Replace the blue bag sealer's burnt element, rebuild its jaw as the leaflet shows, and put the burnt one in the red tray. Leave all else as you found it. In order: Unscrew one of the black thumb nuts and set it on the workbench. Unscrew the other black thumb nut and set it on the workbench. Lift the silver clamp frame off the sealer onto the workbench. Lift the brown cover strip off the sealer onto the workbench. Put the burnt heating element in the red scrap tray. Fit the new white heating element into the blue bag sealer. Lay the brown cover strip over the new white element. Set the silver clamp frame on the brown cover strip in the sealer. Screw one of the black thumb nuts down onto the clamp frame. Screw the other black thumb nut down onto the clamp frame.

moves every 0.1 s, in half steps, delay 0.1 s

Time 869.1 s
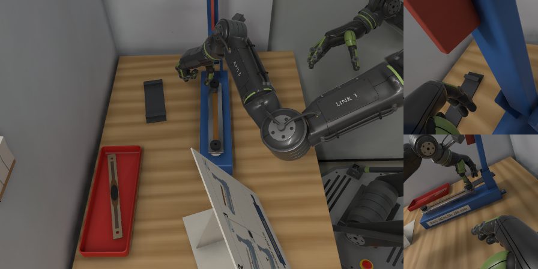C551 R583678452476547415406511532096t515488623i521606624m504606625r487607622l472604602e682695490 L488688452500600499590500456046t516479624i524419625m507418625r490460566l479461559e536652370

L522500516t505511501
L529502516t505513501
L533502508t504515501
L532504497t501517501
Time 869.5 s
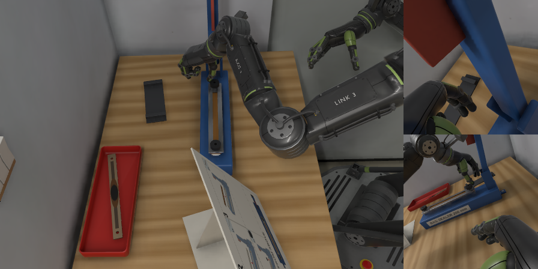C551 R583678452476547415406511532096t515488623i521606624m504606625r487607622l472604602e682695490 L491688455500600500590500456046t521479624i524419625m507418625r490460566l479461559e536652372

L528504487t497516500e503496483
L518502480t494512499
L509500479t494503499
L500500480t495494500
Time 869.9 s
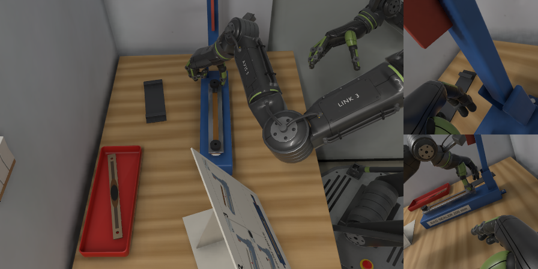C551 R583678451476547415406511532096t515488623i521606624m504606625r487607622l472604602e682695490 L495689452500600499590500456063t519497624i524419625m507418625r490460566l479461559e537652369

L493498483t497492500
L486496488t498493500
L481496494t499493500
L481496504t500493500
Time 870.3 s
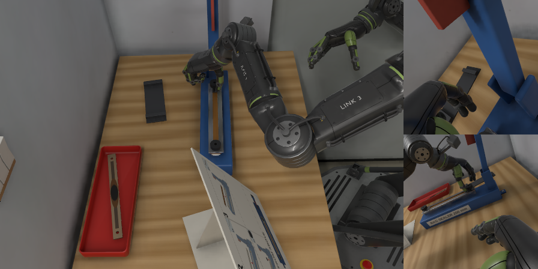C551 R583678452476547415406511532096t515488623i521606624m504606625r487607622l472604602e682695490 L493689448500600499590500456060t515493624i524419625m507418625r490460566l479461559e538651365

L482496513t500491500
L488496521t502490500
L497496527
L508496529t506492501
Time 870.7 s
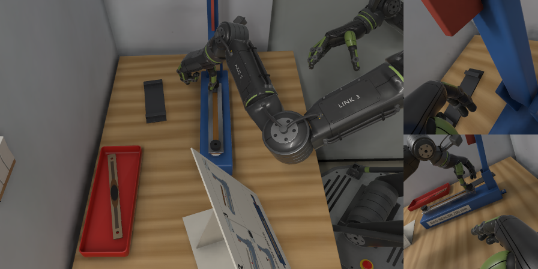C551 R583678451476547415406511532096t515488623i521606624m504606625r487607622l472604602e682695490 L489689450500600499590499456055t509489624i524419625m507418625r490460566l479461559e537651368

L517498527t509495501
L525500521t510499501
L531502512t511505501
L532502499t509510501
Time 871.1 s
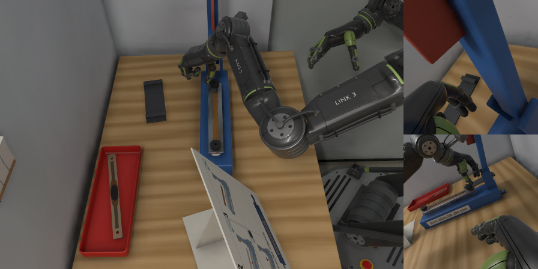C551 R583678452476547415406511533096t515488623i521606624m504606625r487607622l472604602e682695490 L490688454500600499590500456041t514475623i524419625m507418625r490460566l479461559e536652372

L529504489t505514501
L520502480t500515501
L511502475t495515501
L500500476t493511500
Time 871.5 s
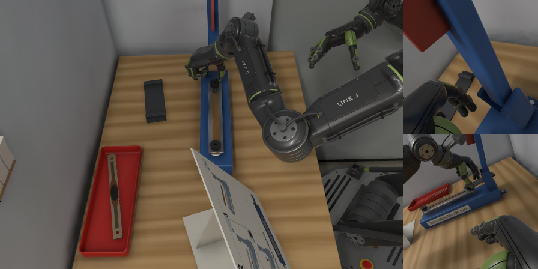C551 R583678452476547415406511532096t515488623i521606624m504606625r487607622l472604602e682695490 L495689453500600500590500456052t524486624i524419625m507418625r490460566l479461559e537652369

L491500477t491507500
L485498486t491501499
L481498494t493498500
L482496503t496496500
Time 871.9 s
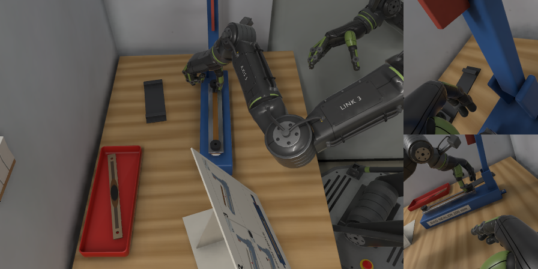C551 R583678452476547415406511532096t515488623i521606624m504606625r487607622l472604602e682695490 L493689448500600499590500456062t515495624i524419625m507418625r490460566l479461559e538651366

L485496511t498495500
L491496519t501493500
L498498524t503493500
L506498525t506492500
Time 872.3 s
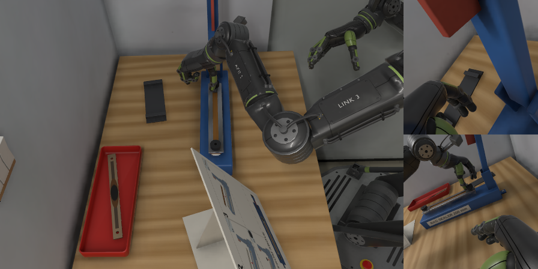C551 R583678451476547415406511532096t515488623i521606624m504606625r487607622l472604602e682695490 L489689450500600499590499456060t507493624i524419625m507418625r490460566l479461559e537651368

L514498527t510492501
L524498522t513493501
L532498517t517496501
L536500506t518503502
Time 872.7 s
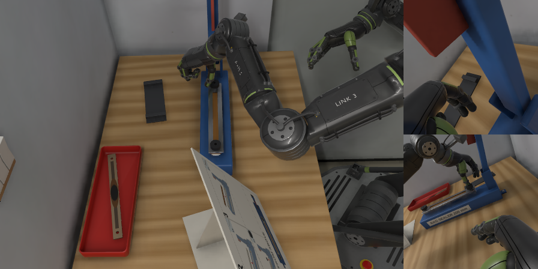C551 R583678451476547415406511532096t515488623i521606624m504606625r487607622l472604602e682695490 L490689453500600499590500456044t506478623i524419625m507418625r490460566l479461559e537652371

L535504494t515511502
L527506483500508500500t508516502
L515504479500522500500t501515501
L500500480500520500500t496508500
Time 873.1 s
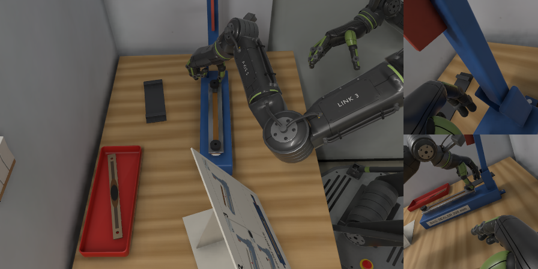C551 R583678452476547415406511532096t515488623i521606624m504606625r487607622l472604602e682695490 L496689453500600500587500452052t525485624i524419625m507418625r490460566l479461559e537653369

L491498481t494504500
L497490485t492501500
L503480488500500500500t490498500
L510476490500512500500t491496500e497480482
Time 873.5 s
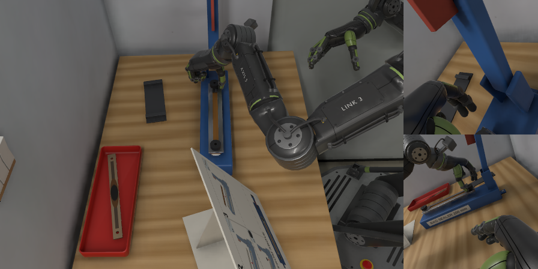C551 R583678452476547415406511532096t515488623i521606624m504606625r487607622l472604602e682695490 L495688449500600500584500446059t519493624i524419625m507418625r490460566l479461559e538651364

L514478495500524500500t497496500
L515484497500530500500
L514492499500532500500
L514498499500534500500t501499500
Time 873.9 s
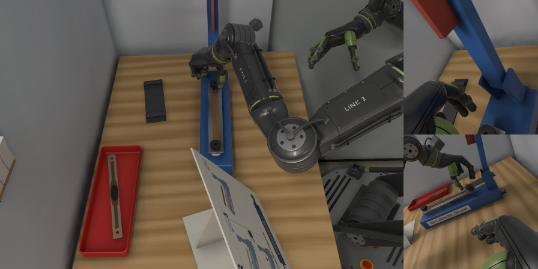C551 R583678452476547415406511532096t515488623i521606624m504606625r487607622l472604602e682695490 L497685448500600500573500432055t514489624i524419625m507418625r490460566l479461559e538647360

L514498499500534500500
L514496499500532500500
L513496498500530500500
L509498499500520500500
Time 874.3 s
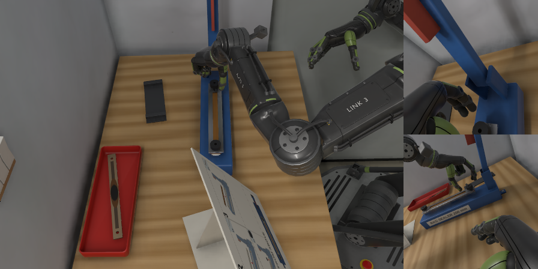C551 R583678452476547415406511532096t515488623i521606624m504606625r487607622l472604602e682695490 L499685448500600499554500416055t515488624i524419625m507418625r490460566l479461559e538646357

hold
hold
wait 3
L504496499500502500500
hold
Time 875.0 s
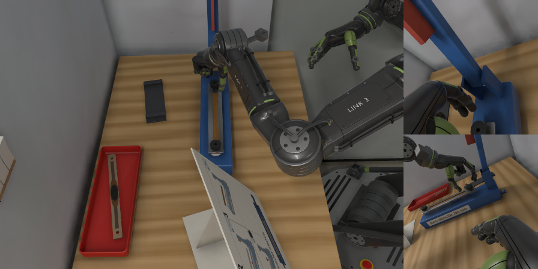C551 R583678452476547415406511532096t515488623i521606624m504606625r487607622l472604602e682695490 L500685448500600499549500413055t515488624i524419625m507418625r490460566l479461559e538645357

L504498499500500500500
L503498500
hold
hold
L498500501500488500500
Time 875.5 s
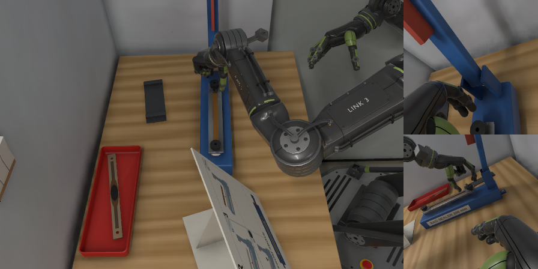C551 R583678452476547415406511532096t515488623i521606624m504606625r487607622l472604602e682695490 L500685448500600499549499413055t515488624i524419625m507418625r490460566l479461559e538645357

L491506501501472502500
L489510498501462502500
L491510494500460500500
L492510496500462500500
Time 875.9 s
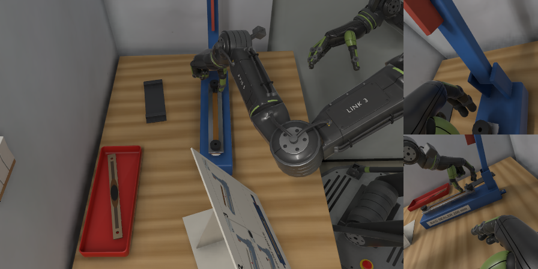C551 R583678452476547415406511532096t515488623i521606624m504606625r487607622l472604602e682695490 L498687447500600500566500425055t515488624i524419625m507418625r490460566l479461559e539647357

L490508503500462500500
L486504508500462500500
L484500512500462500500
L481498509498470501500
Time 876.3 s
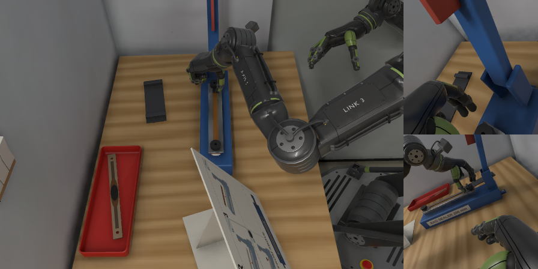C551 R583678452476547415406511532096t515488623i521606624m504606625r487607622l472604602e682695490 L495689448501600500585500447055t515488624i524419625m507418625r490460566l479461559e538650361

L479496505498482501500
L477496506t501496500
L479496512501498502500t502492500
L485496521t503490500
